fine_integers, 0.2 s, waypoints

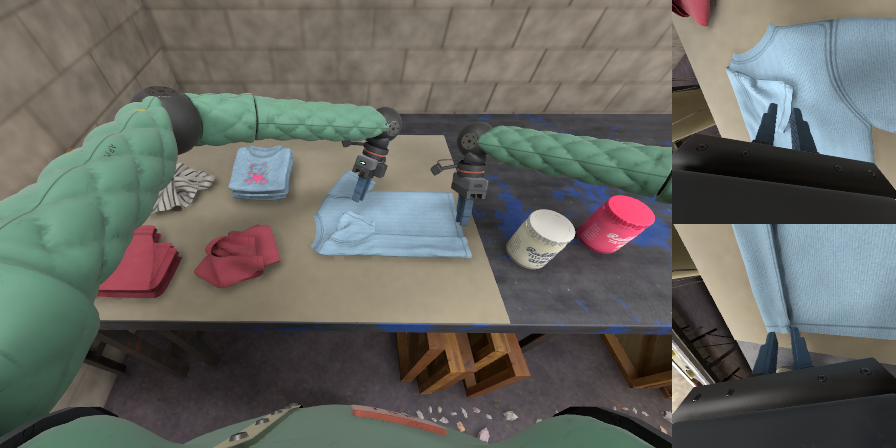R 641 -347 892, -52 2 -85, 85 -2 -52, 19. L 728 -70 892, -43 30 -85, 70 -48 -52, 20. Base. Head 0 52. Camera 142 -6 1517, 61 0 -79, 0 -100 0
64129,-34744,89218,-19312,-18810,5308,1910,72829,-7006,89191,-23281,-12261,3474,1987,0,0,0,-8,8994

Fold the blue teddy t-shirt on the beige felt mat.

70554,-35001,89703,-20775,-20235,3144,2690,79525,-6794,89718,-25226,-13455,2066,2687,1,27,-7,-12,8992
